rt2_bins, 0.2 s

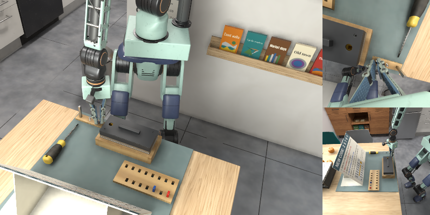R 356 -179 44, 0 0 -100, 19 -98 0, 7. Base. Camera 1155 -16 864, -73 6 -68, 0 100 9

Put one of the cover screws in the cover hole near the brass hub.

0 128 128 136 128 128 128 254 128 128 128
